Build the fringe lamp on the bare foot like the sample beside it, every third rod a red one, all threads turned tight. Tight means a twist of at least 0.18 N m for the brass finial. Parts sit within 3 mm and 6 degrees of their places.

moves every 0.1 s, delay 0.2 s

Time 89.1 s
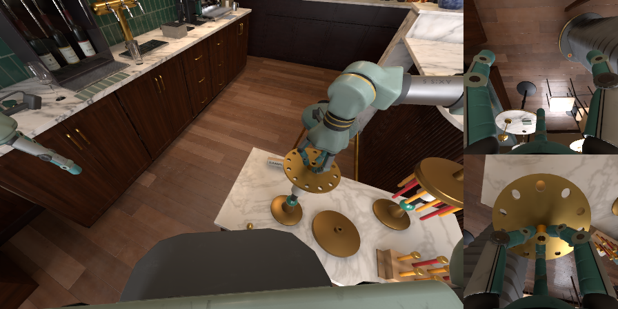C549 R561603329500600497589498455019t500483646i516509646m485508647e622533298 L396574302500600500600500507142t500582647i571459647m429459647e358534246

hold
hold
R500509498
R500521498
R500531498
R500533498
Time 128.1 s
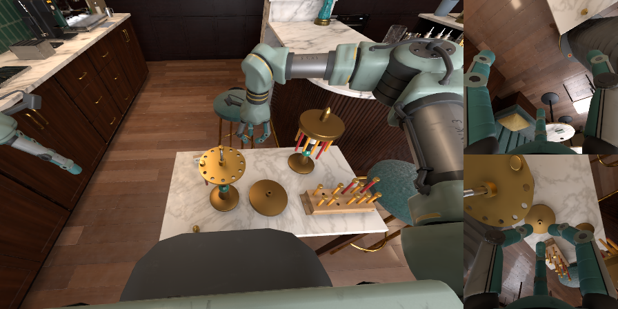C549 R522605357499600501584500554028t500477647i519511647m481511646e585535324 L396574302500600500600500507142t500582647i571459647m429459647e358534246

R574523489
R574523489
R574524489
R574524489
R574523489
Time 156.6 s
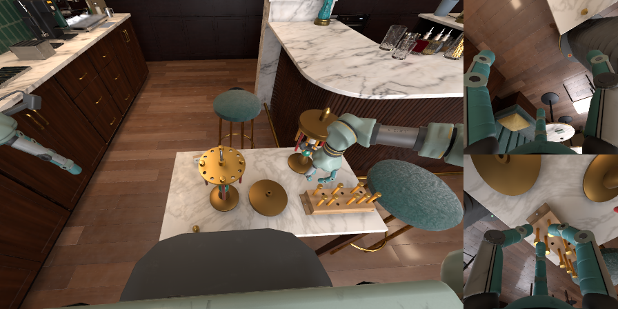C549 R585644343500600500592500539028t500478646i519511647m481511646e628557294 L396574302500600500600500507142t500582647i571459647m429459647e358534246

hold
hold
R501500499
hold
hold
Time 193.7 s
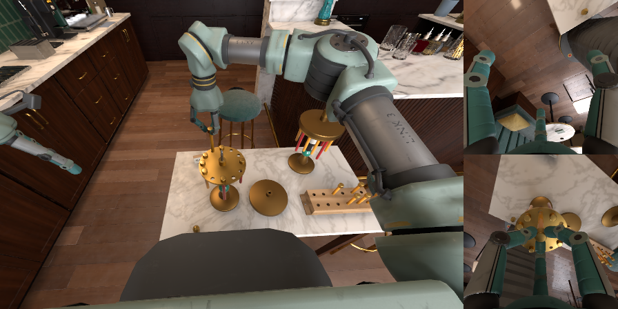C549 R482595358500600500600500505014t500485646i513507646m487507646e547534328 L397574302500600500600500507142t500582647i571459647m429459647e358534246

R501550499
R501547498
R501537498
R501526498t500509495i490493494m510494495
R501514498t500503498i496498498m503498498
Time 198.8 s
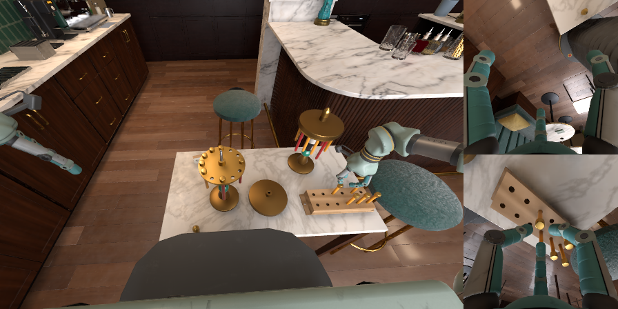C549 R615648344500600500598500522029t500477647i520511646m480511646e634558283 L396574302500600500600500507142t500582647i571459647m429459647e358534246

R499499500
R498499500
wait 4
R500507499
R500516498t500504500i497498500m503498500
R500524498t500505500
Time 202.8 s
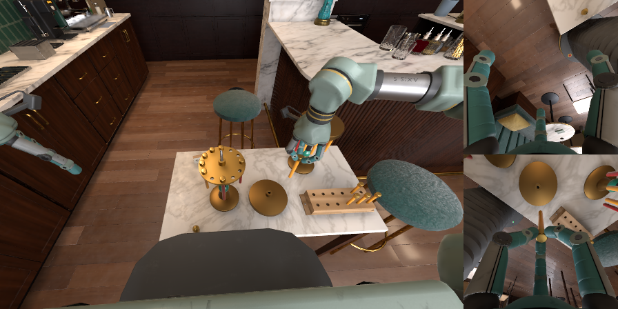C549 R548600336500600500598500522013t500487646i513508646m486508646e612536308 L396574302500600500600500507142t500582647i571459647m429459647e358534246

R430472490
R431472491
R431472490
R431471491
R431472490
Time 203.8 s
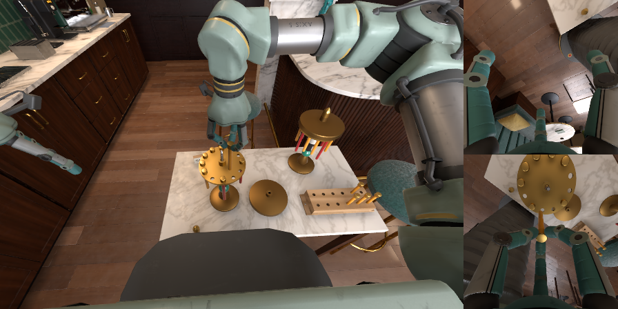C549 R494580329500600500598500522013t500487646i513508646m486508646e564522325 L396574302500600500600500507142t500582647i571459647m429459647e358534246

R479532496
R493525498
hold
hold
hold
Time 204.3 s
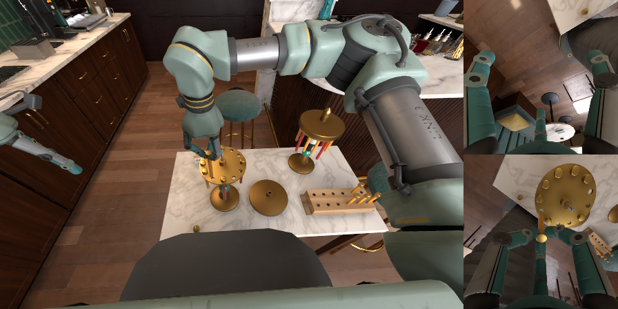C549 R484590328500600500598500522013t500487646i513508646m486508646e554528327 L397574302500600500600500507142t500582647i571459647m429459647e359534246

R501499498
hold
Rt500510495i484493491m516493491
hold
R503499499
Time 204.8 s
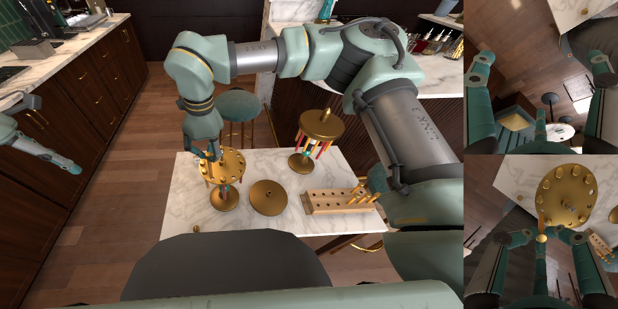C549 R484590328500600500598500522013t500487646i513508646m486508646e554528327 L397574302500600500600500507142t500582647i571459647m429459647e359534246

hold
R503499499
hold
hold
hold
R502500499
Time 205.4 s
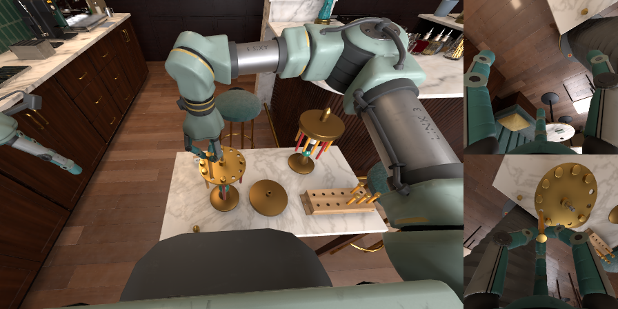C549 R484590328500600500598500522013t500487646i513508646m486508646e555528327 L397574302500600500600500507142t500582647i571459647m429459647e358534246

R502502499
R503504499
R502505499
R502506499
R501506499
R501505499
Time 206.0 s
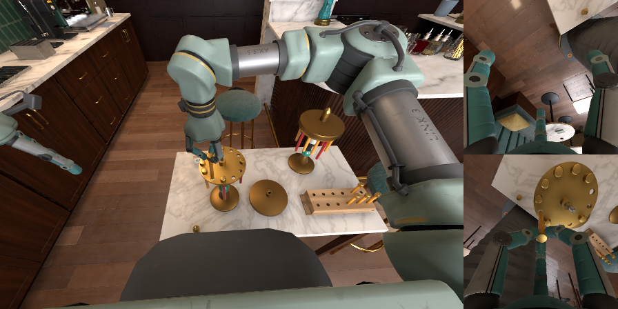C549 R484592328500600500598500522013t500487646i513508646m486508646e555529328 L397574302500600500600500507142t500582647i571459647m429459647e358534246

hold
hold
hold
hold
R501510498
R501522498
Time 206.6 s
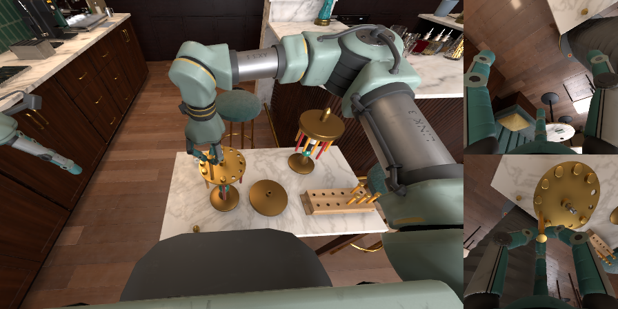C549 R484594328500600500598500522013t500487646i513508646m486508646e555530328 L397574302500600500600500507142t500582647i571459647m429459647e358534246

R501538498
R501547499e497537506
R501550498
R501547498
R500537498
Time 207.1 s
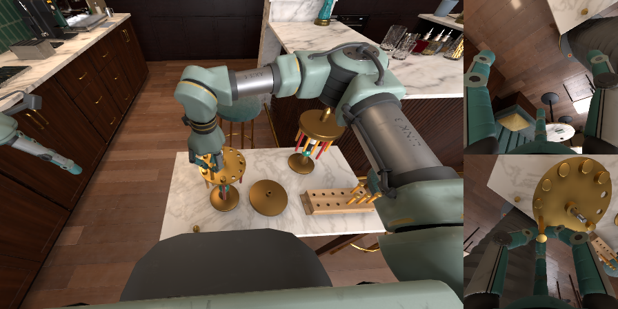C549 R484607328500600500598500522013t500487646i513508646m486508646e554540330 L397574302500600500600500507142t500582647i571459647m429459647e358534246

R500526498t500507497i488494494m512494494
R501514499t500503499i496498498m504498498
R501507499t500499500i501500500m499500500
Rt500498500i502501500m498501500
Rt500497500i502502500m498502500
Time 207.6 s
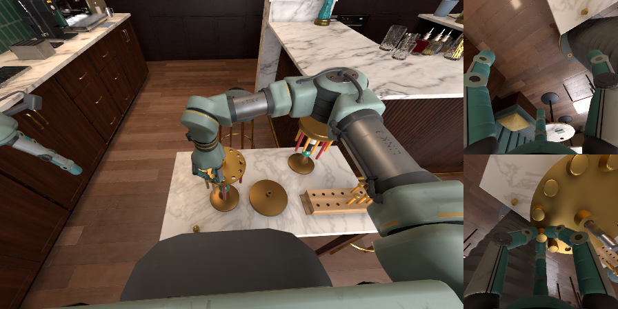C549 R484618328500600500598500522016t500486646i514508646m485509646e554548330 L397575302500600500600500507142t500582647i571459647m429459647e358534246

Rt500496500i503502500m497502500
Rt500496500
Rt500496500m499500500
Rt500497500m499500500
Ri501500500
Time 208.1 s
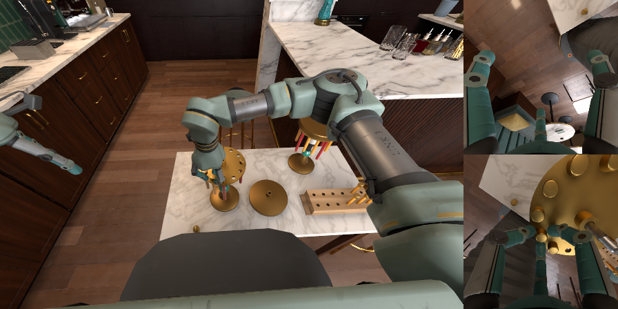C549 R484619328500600500598500522025t500481646i517511646m482511646e554548330 L397575302500600500600500507142t500582647i571459647m429459647e358534246

Rt500499500
R501491499t500499500
R501478499i501500500
R507462499
R516448499
R531450499500498500500t500499500i501501500
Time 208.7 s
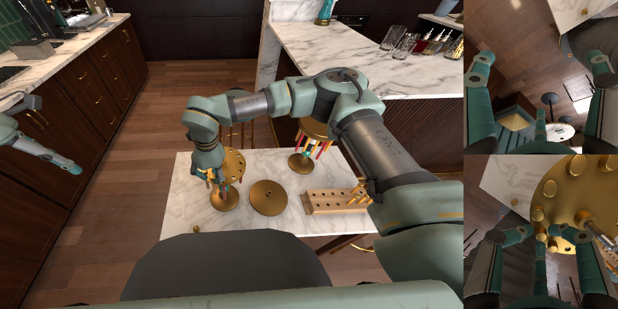C549 R484615328500600500598500522027t500478646i519511646m481511646e554545330 L397575302500600500600500507142t500582647i571459647m429459647e358534246

R549465499500496500500
R563487500500495500500
R571506500500495500500
R573517501500495499500
R572523500499495499500
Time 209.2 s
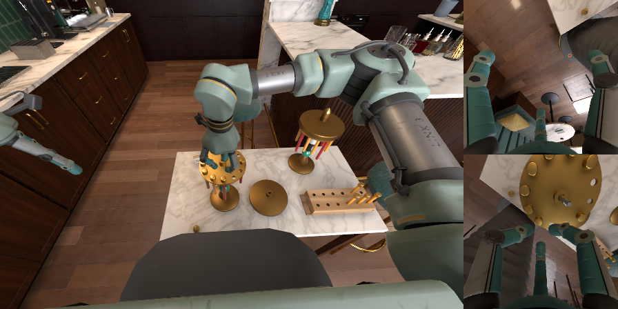C549 R499602328500600501597500526029t500477646i520511646m481511646e572536328 L397575302500600500600500507142t500582647i571459647m429459647e359534246

R572525500499495499500
R571525500500495500500
R572525500500495500500
R572525500500495500500
R573525500500495500500
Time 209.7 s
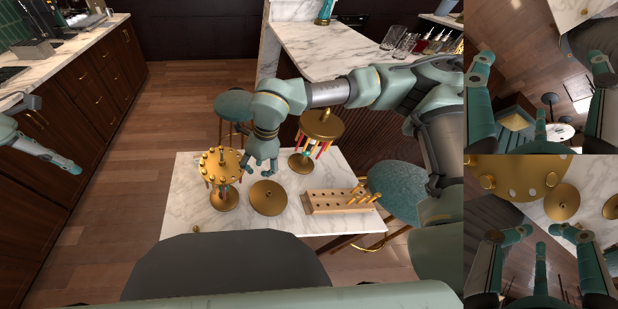C549 R526611329500600500595500532029t500477646i520511646m481511646e598541319 L396575302500600500600500507142t500582647i571459647m429459647e358534246

R572526500500495500500
R572526500500495500500
R572526500500495499500
R572525500500495499500
R572525500500495499500
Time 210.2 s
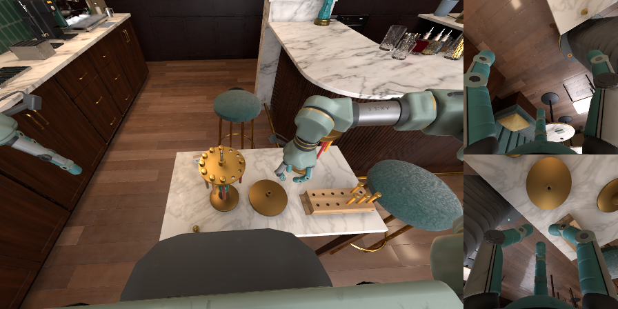C549 R553621330500600500592500538029t500477646i520511646m481511646e619546304 L396574302500600500600500507142t500582647i571459647m429459647e358534246

R572525500500495500500
R572525500500495500500
R572525501500495500500
R572525500500495500500
R572525501501495499500
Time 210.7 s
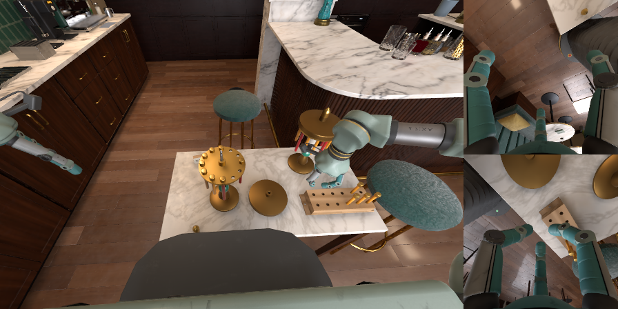C549 R581631331500600500590500544029t500477646i520511646m481511646e633550286 L396574302500600500600500507142t500582647i571459647m429459647e358534246

R571525500501495499500
R571525500501495499500
R571525500500495500500
R566523500500495500500
R556519500500496500500
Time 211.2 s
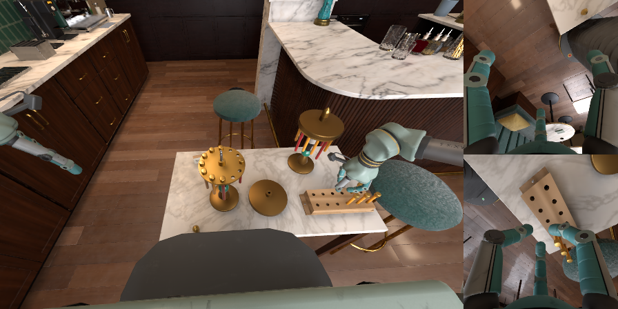C549 R608642332500600500586500550029t500477646i520511646m481511646e639554274 L396574302500600500600500507142t500582647i571459647m429459647e358534246

R540513500
hold
R510502499501499499500
hold
hold
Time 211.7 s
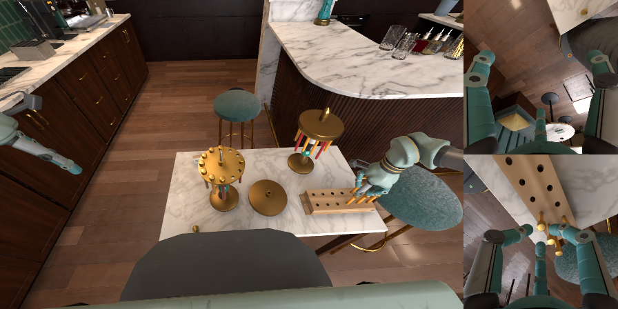C549 R626648332500600500584500554029t500477646i520511646m481511646e640555272 L396574302500600500600500507142t500582647i571459647m429459647e357534246

hold
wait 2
R498498500
R497498500
hold
hold
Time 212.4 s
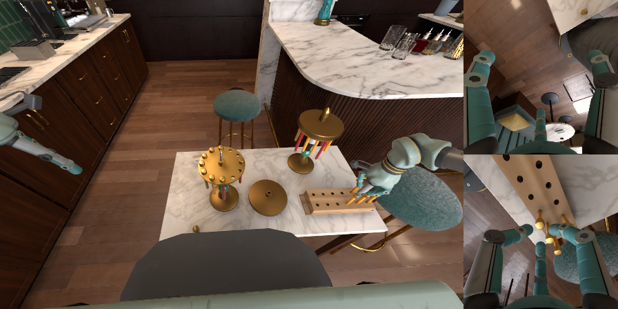C549 R626648332500600500584500554029t500477646i520511646m481511646e640555272 L396574302500600500600500507142t500582647i571459647m429459647e357534246

hold
hold
R500508498
R500518498t500504500i497498500m503499500
R500525497i496498500m503498500
R500526498t500504500
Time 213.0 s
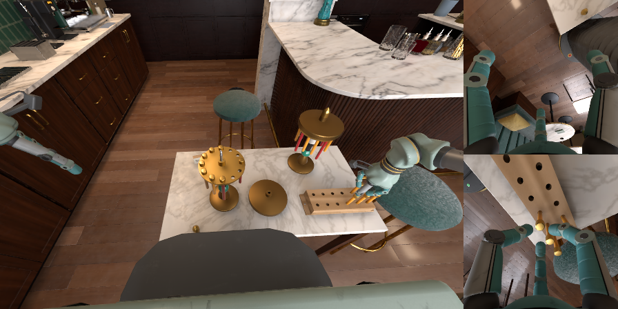C549 R626650333500600500584499554027t500478646i519511646m482510646e640556273 L396574302500600500600500507142t500582647i571459647m429459647e358534246

R500519498t500504500i496498500m503498500
Rt500504500i496498500m503498500
Rt500504500i496498500m503498500
Rt500500501i501500500m501500500
Rt500504498i495496497m505497497
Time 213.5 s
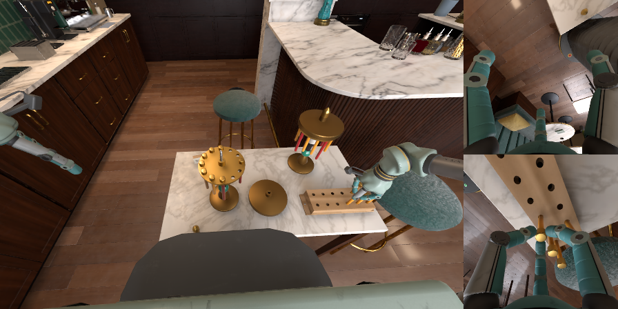C549 R626658332500600500584500554017t500484647i514509647m486508646e638559275 L396574302500600500600500507142t500582647i571459647m429459647e357534246

Rt500509495i488493493m511494493
Rt500513493i484491490m515491491
Ri485491491
R500496499t500511494
R500485499
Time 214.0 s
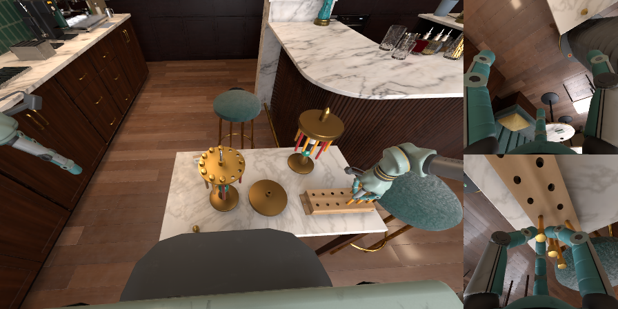C549 R626658332500600500584500554014t500486646i513508645m487507645e638559275 L396574302500600500600500507142t500582647i571459647m429459647e357534246

R500470499
R499452500
R496438500
R489431501
R479430503e502480494 Le501499502
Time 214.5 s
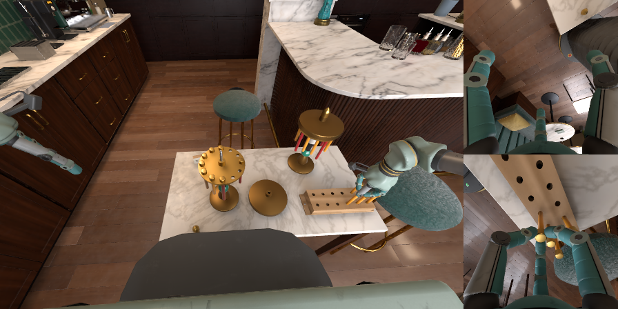C549 R626646332500600501584499554014t500486646i513508645m487507645e640555270 L396574302500600500600500507142t500582647i571459647m429459647e357534246

R466436506
R454444509499500500500
R444454511
R437462513
R434467513
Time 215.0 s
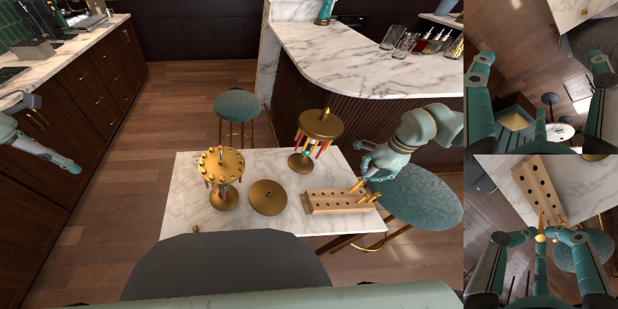C549 R613622335500600500584500554014t500486646i513508645m487507645e640548271 L396574302500600500600500507142t500582647i571459647m429459647e358534246

R433470513
R432471514
R432471514
R431471514
R431471513
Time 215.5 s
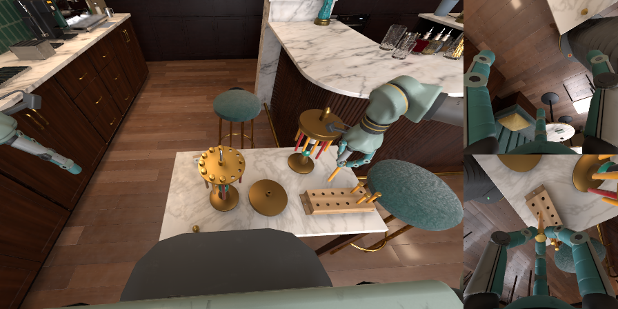C549 R588611341501600500584500554014t500486646i513508645m487507645e632542287 L396574302500600500600500507142t500582647i571459647m429459647e358534246

R432471513
R432471514
R432471514
R432472514
R432471513
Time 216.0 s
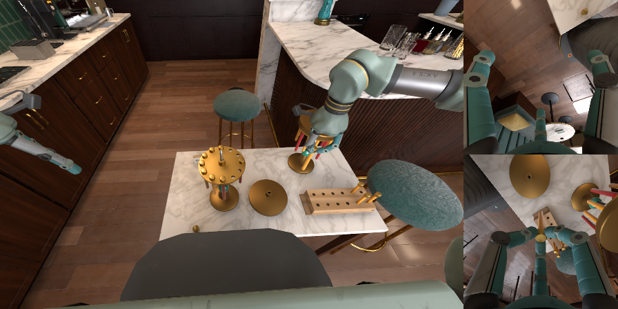C549 R561600346501600500584500554014t500486646i513508645m487507645e617535304 L396574302500600500600500507142t500582647i571459647m429459647e358534246

R432471513
R432471513
R433471514
R433471514
R433471513
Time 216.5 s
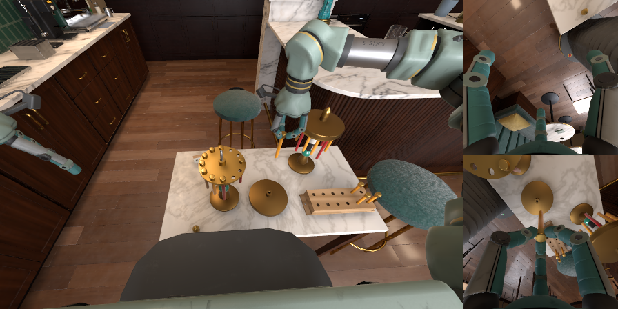C549 R535589352501600500584500554014t500486646i513508645m487507645e596528317 L396574302500600500600500507142t500582647i571459647m429459647e358534246

R433472513
R434475513
R438491512i485492492
R446510511
R463526507
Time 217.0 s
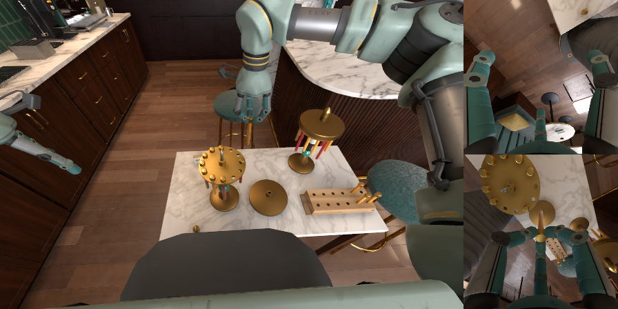C549 R509580357501600500584500554014t500486646i513508645m487507645e571522324 L396574302500600500600500507142t500582647i571459647m429459647e358534246

R480532504
R493525501
hold
hold
R501500498
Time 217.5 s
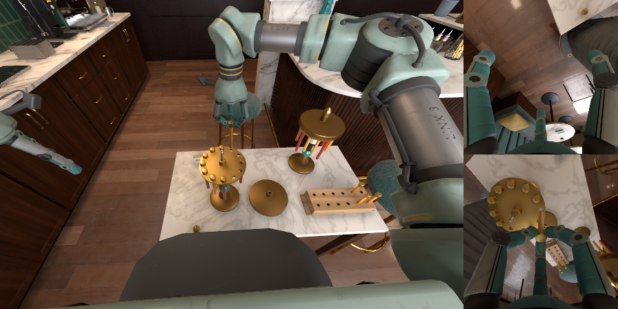C549 R499589359500600500584500554014t500486646i513508646m487507645e562528327 L397574302500600500600500507142t500582647i571459647m429459647e358534246

hold
hold
hold
hold
R503499499
